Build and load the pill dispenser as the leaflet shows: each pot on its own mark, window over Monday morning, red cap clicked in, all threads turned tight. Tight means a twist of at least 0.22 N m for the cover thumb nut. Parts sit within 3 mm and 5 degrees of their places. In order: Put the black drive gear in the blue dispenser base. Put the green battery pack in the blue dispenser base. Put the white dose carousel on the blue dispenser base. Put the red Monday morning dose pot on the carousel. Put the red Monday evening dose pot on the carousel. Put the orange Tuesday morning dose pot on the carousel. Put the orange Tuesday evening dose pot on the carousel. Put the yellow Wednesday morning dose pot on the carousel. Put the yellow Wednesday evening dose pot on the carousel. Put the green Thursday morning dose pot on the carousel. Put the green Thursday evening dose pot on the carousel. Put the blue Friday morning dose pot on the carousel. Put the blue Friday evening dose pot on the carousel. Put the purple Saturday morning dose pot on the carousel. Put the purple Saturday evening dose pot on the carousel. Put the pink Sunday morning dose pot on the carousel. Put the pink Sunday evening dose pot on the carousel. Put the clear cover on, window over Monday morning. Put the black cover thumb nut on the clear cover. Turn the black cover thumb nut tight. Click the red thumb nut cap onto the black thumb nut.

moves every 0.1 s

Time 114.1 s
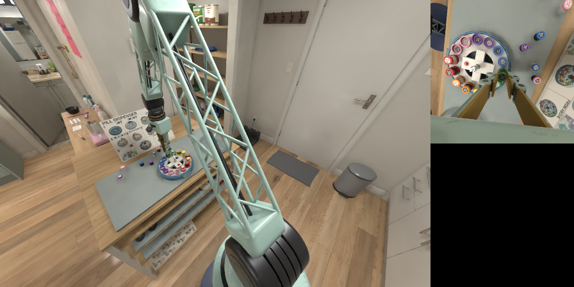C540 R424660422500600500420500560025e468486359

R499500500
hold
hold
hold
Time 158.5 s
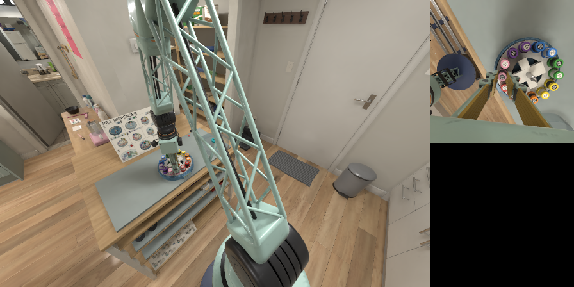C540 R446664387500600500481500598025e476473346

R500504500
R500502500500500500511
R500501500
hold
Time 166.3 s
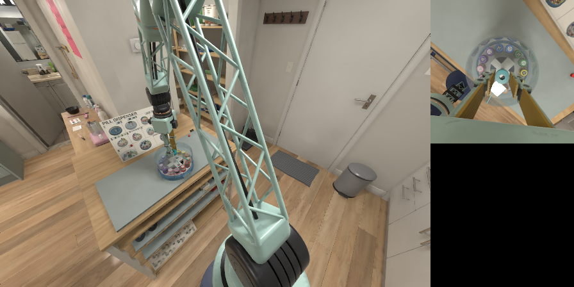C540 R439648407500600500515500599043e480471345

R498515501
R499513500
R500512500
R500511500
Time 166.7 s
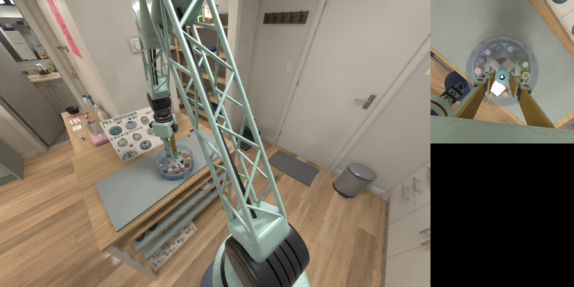C540 R439654407500600500515500599043e478474349

R500510500
R501509499
R500508500
R500505500
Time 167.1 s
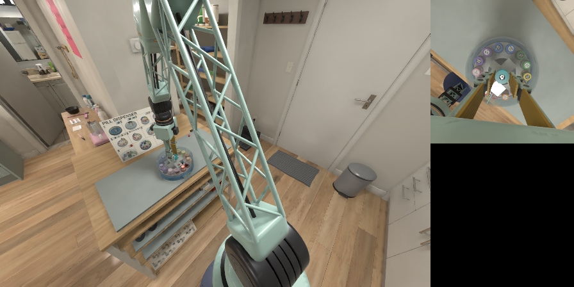C540 R439658407500600500515500599043e476476351

R500503500
R500502500500500500515
R500501500
hold
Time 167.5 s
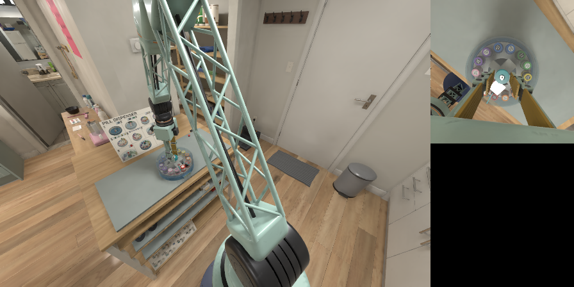C540 R439659407500600500515500599055e476477352

hold
R500499500
R500493500
R500485501500500500487
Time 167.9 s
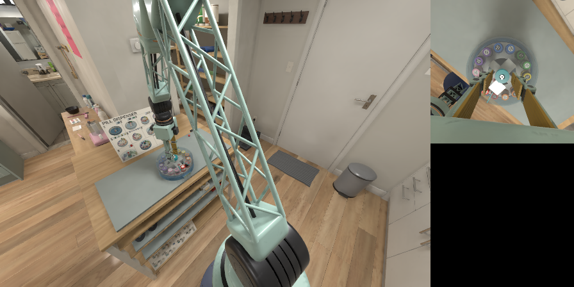C540 R439657407500600500515500599058e476476351

R501477505
R502476513500501500500
R504483530500503500500
R506493546500505500500
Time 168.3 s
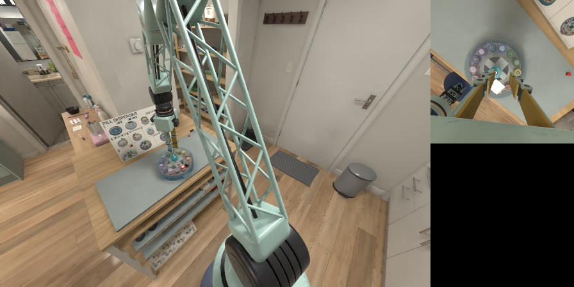C540 R440648416500600501518499598045e480473350

R506502556500508500500
R507505557500510500500
R507507557501510500500
R507510558501510500500
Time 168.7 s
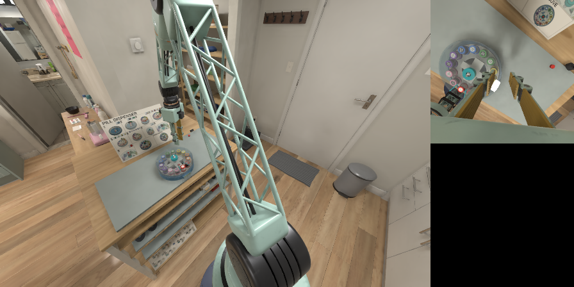C540 R443650440500600499531501595045e482482363

R507511557502511500500
R507512557502511500500
R507512557503511500500
R507512557503510500500
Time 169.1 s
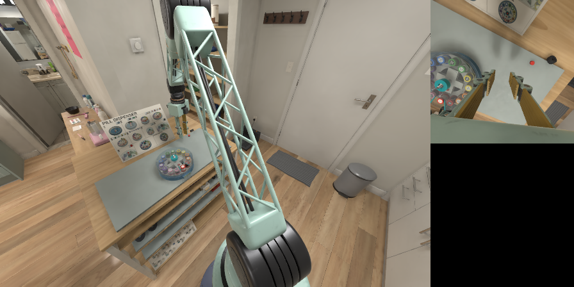C540 R446655463500600498546502589045e483495378

R506512556503510500500
R506512557503511500500
R507513557503511500500
R507513557503510500500
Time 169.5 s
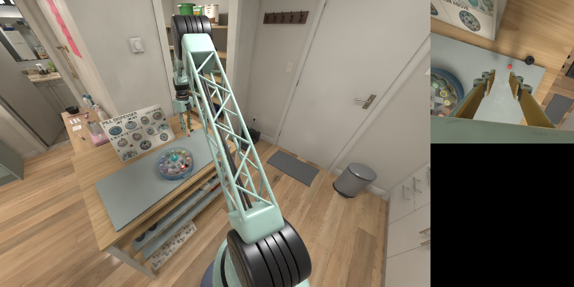C540 R450659487500600498559501581045e484511392

R507514557503510500500
R506514554503509500500
R505514547503506501500
R504513538503503501500
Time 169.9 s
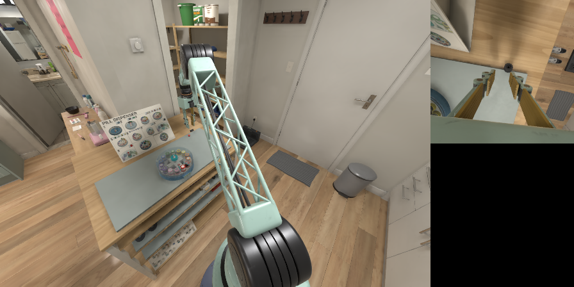C540 R452664508500600498568502574045e486530406

R502512524
R500511512
hold
R500502501
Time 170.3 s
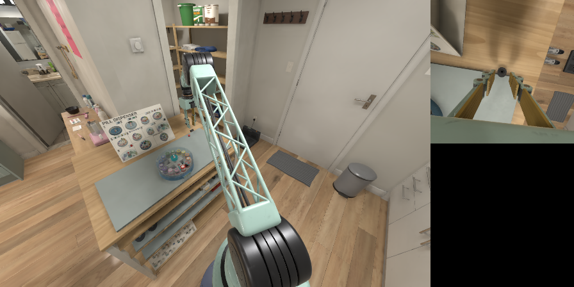C540 R453667513500600499568501573045e486537409

hold
hold
hold
hold
hold
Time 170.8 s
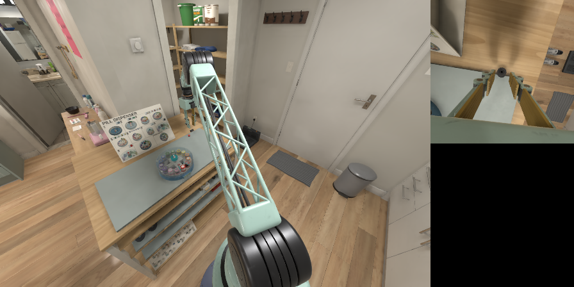C540 R453667513500600501568500573045e486536409

R498504502497501497500
R496507504494501493500
R494510505493500492500
R496508502493500492500
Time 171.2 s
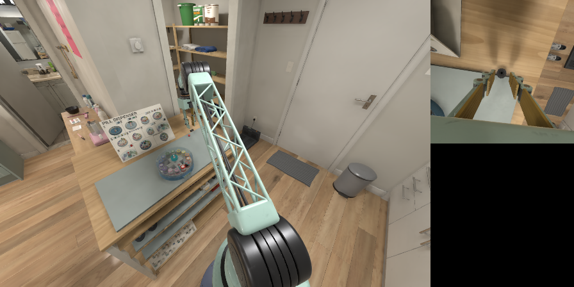C540 R452669514506600494568500573045e482548413

R497507502494500493500
R497509503494500493500
R498508502494500493500
R498512501494501493500
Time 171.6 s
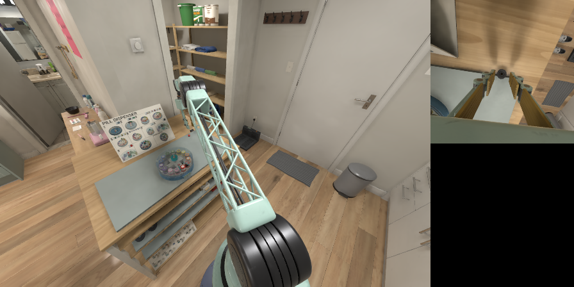C540 R450672515515598486569500573045e477569418

R498518500495501495500
R499520499497500497500
R501515498
R501508498
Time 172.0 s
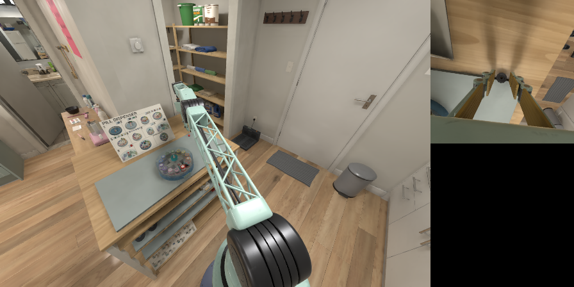C540 R450678515519596482569500572045e475590421

R500506500500500499483
R500502499
hold
hold
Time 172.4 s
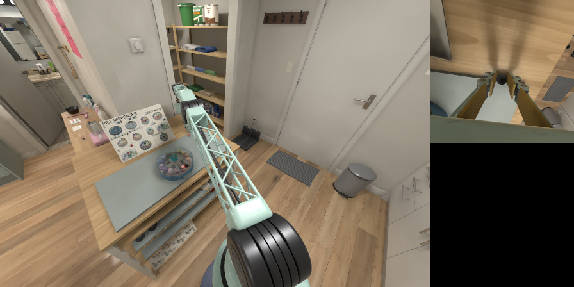C540 R450679515520596481569500572032e474591420

hold
hold
R500493500
R500485500
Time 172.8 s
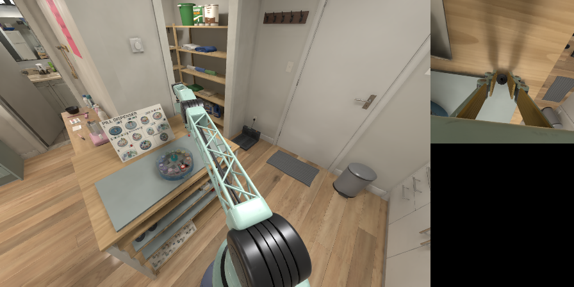C540 R450678515520596481569500572032e474590420

R499480497500498501500
R498483494500495501500
R498484492501494501500
R498483492502494502500
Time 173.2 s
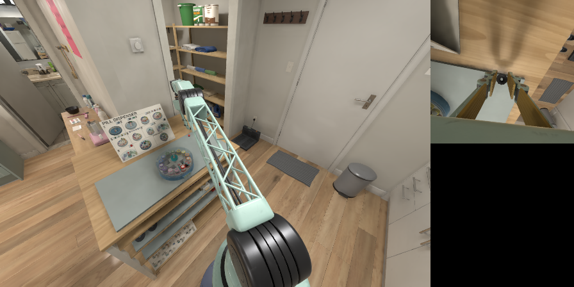C540 R449671512520596483564500577032e474576418

R497484490502492503500
R495489487503488505500
R495492483503486505500
R495491481504485505500
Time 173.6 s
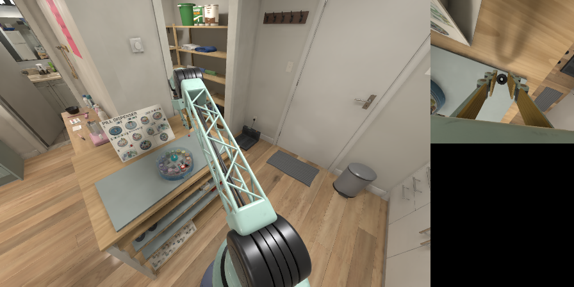C540 R447667506517598490549500587032e474552411

R493492479504483507500
R492494474503481509500
R491495469503479512500
R490496465502477515500
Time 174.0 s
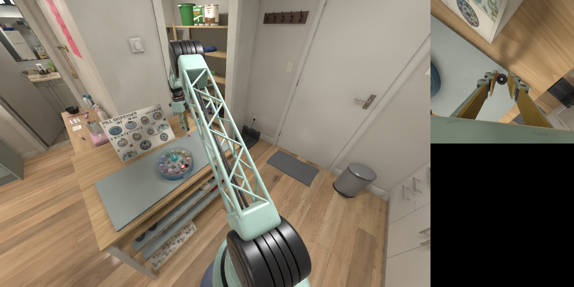C540 R444665495506600500521499598032e477527401

R490497461501476517500
R490499462499478518500
R490501464497480518500
R490503466496482518500
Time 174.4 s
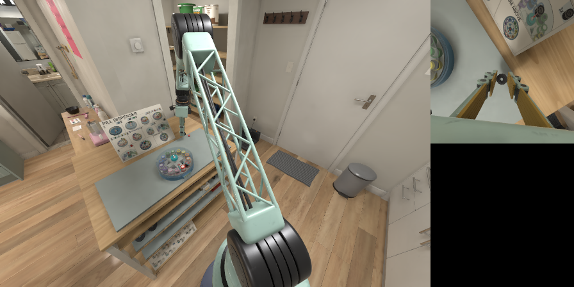C540 R439665479483598500490498599032e485510392

R490506465494483519500
R490509466494485518500
R493518476495490513500
R496523486496495508500
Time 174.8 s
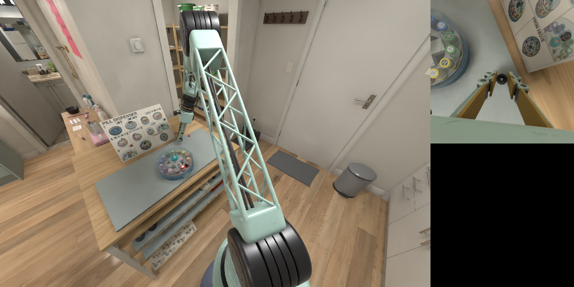C540 R435670467464593491472498596032e491508393

R498521495
R499516499
R500508500
R500505501
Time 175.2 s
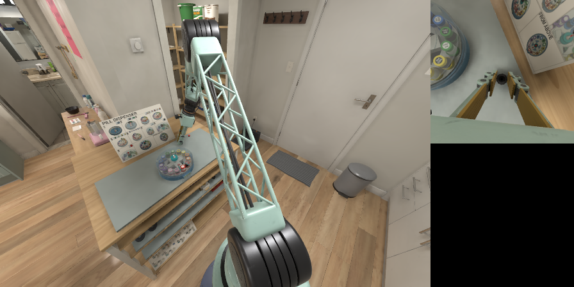C540 R435676466462592489472500596032e491513397

R500502500
R500501500500500500516
hold
hold
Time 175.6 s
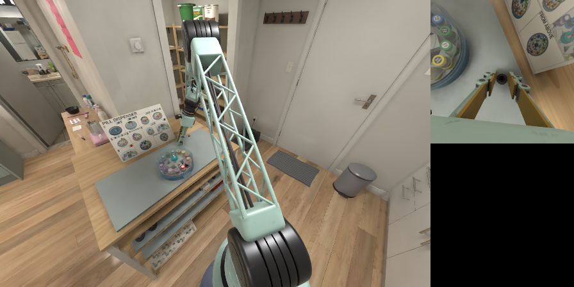C540 R435676466462592489472500596043e491513397

hold
hold
hold
R500499500500500499500
R500495500501500495500
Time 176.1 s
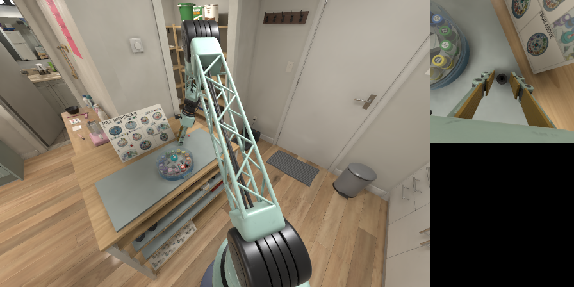C540 R435676466464592489472500596048e491513397

R500492500503500491500
R500490500505500485500
R500491500506500479500
R499490500507500478500
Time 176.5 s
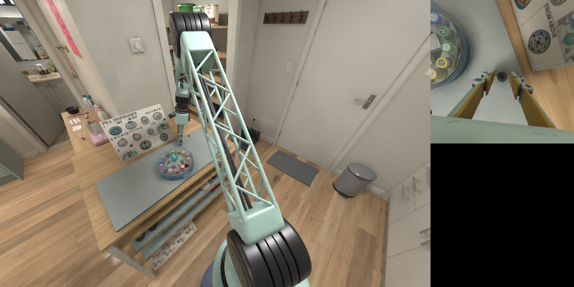C540 R436672466484599495472500596048e484509391

R499490500506500480500
R500493501504500486500
hold
R500501500501500497500
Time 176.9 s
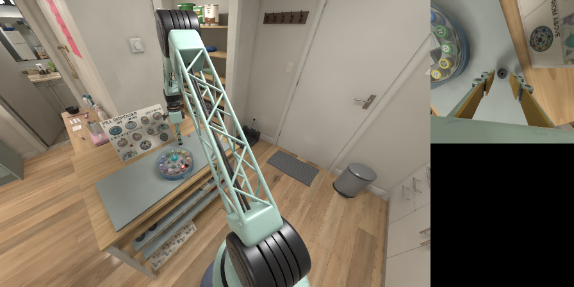C540 R436670466499600500472500596048e475508386

hold
hold
hold
R500501500
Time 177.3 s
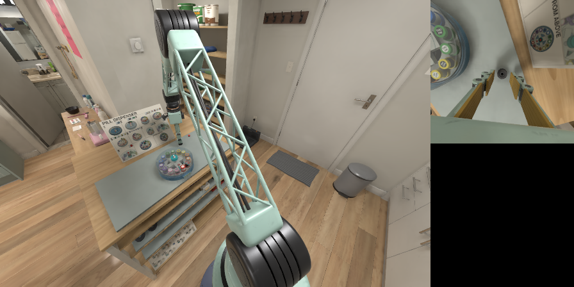C540 R435670466500600500472500596048e474508386

R500507500
R500513499
R500516499
R500513500
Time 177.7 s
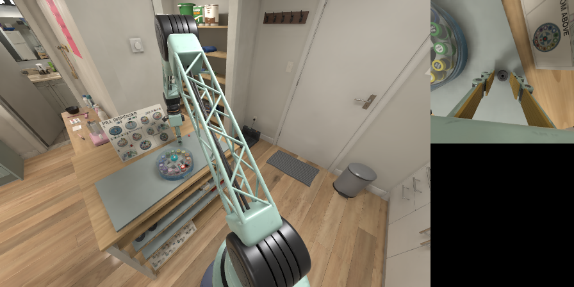C540 R435676466500600500472500596048e473510388

R500508501
R500505501
R500502500
hold
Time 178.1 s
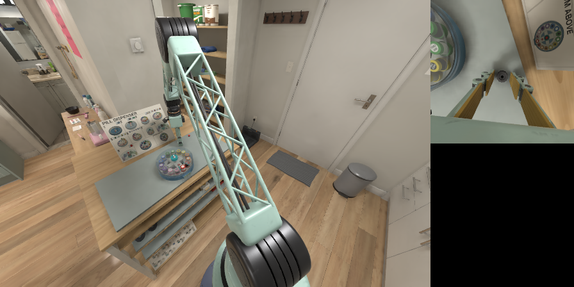C540 R435677466500600500472500596048e473512389

R500500499500500500480
hold
hold
hold
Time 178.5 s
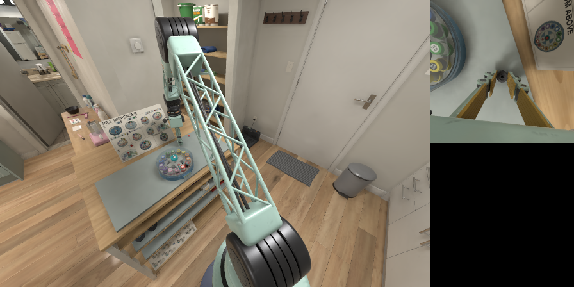C540 R435677466500600500472500596032e473512389

hold
hold
R500500500500500500495
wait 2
R500494500
R500485499500498500500
R500471494500492500500
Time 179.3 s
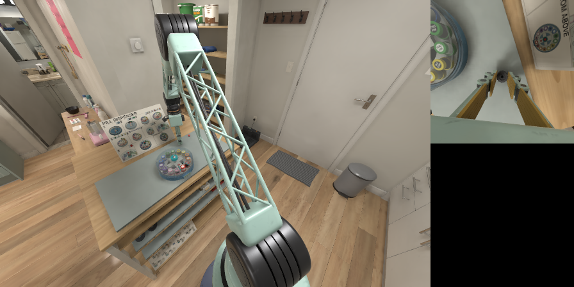C540 R435673465500600500469500595032e473510387

R501461488500484500500
R502459477500477500500
R503464468499472499500
R503473461499469499500
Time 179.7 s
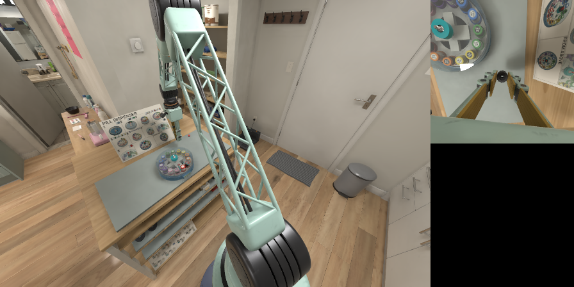C540 R436657455499600502438498578032e477496376

R503478457498469499500
R503484454498469499500
R504488452498469499500
R504491451498469499500
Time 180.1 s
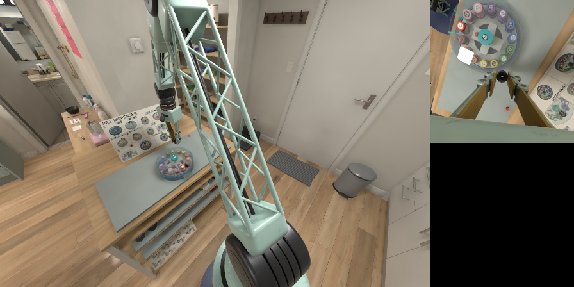C540 R437651435499600502409498542032e479483363

R504493451498469499500
R504494451497470498500
R504495453497472499500
R503496458498479499500
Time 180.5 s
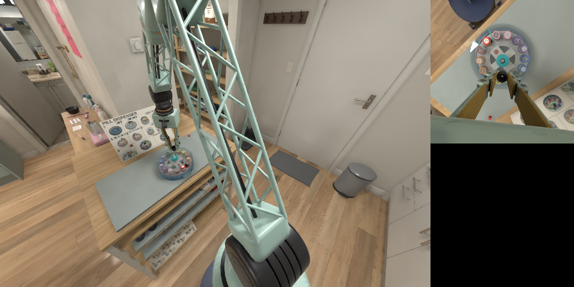C540 R439648415500600502400500501032e480474351

R503499465498487499500
R502502478498494499500
R501505490
R500504498498500500500
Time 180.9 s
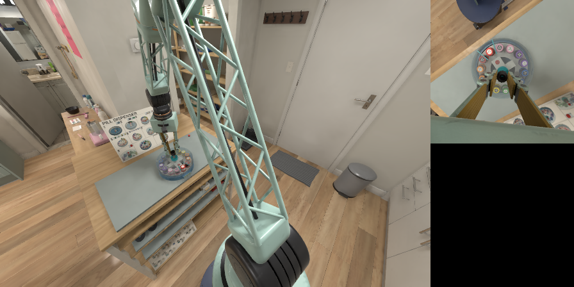C540 R439649407500600501400500493032e480471345

R500503500
hold
hold
hold
R500500499
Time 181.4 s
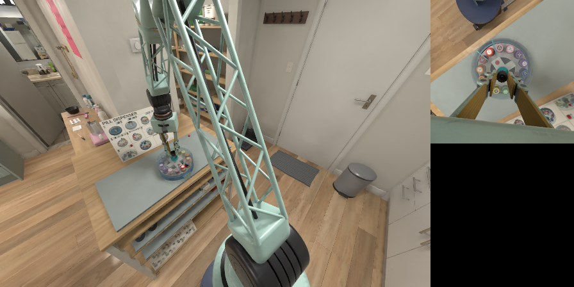C540 R439649407500600500400500493032e480472346

R500502499
R500504498
R500506499
R500506499
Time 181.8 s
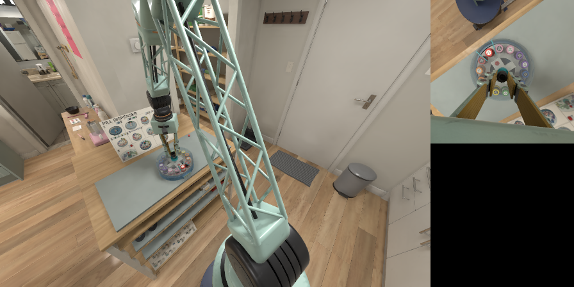C540 R439651406500600500400500493032e479472347

R500505500
R500505500
R500505500
R500500500
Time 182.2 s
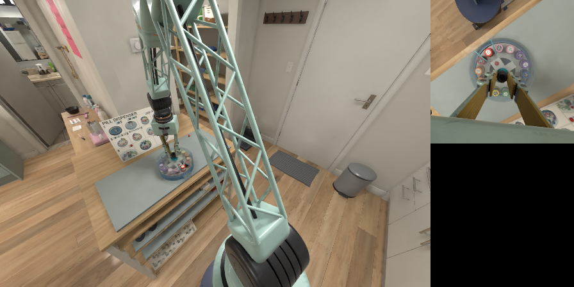C540 R439653406500600501400500493032e478473348

hold
hold
hold
hold
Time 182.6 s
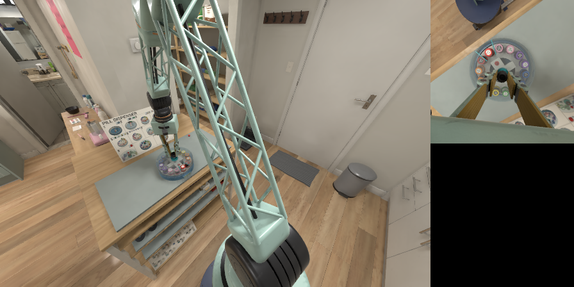C540 R439652406500600500400500493032e478473348

hold
R500500499
hold
R500501499
R500502499
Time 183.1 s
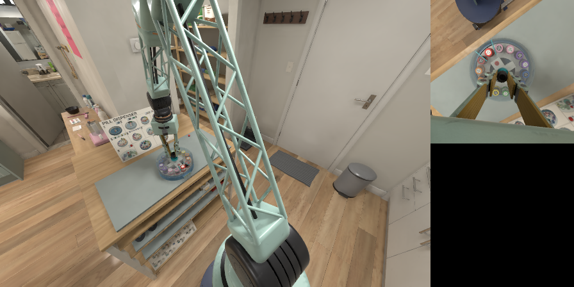C540 R439652406500600501400500493032e478473347

R500503499
R500503499
hold
hold
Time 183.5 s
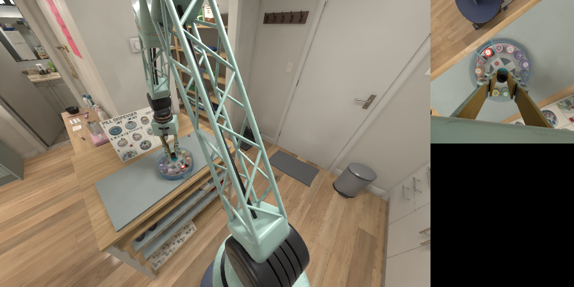C540 R439653406500600501400500493032e478473348

R500501499
R500502499
hold
R500502499
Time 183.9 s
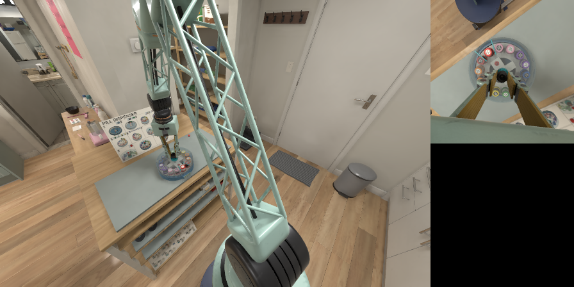C540 R439654406500600501400500493032e478474348

hold
R500501499
R500502499
hold
hold
hold
hold
R500502500
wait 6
R500502501
hold
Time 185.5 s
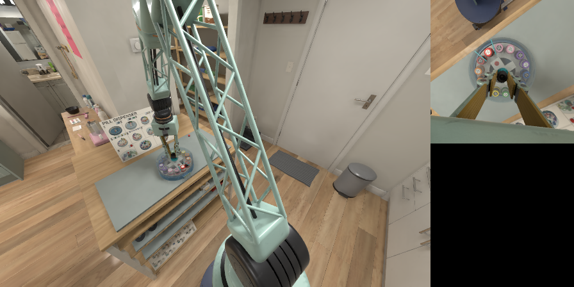C540 R439654407500600500400500493032e478474349

R501502500
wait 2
R501502499
R501502498
R500502498
hold
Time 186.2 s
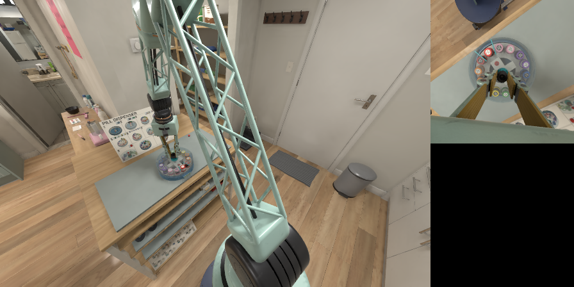C540 R439654406500600501400500493032e478474348

R499502499
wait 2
R498502499
R498502500
R498502501
R499502502
R500502502
R501502502
R501502501
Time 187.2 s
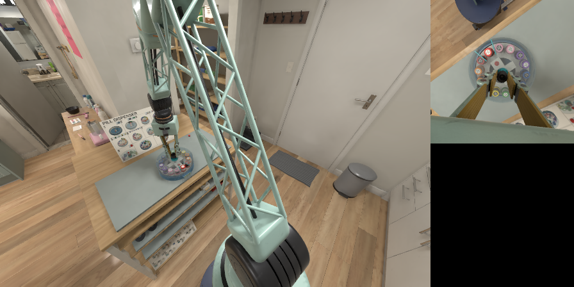C540 R439654407500600500400500493032e478474349

R501502500
hold
R502502500500501500500
R502502501
R503502501
R504502500
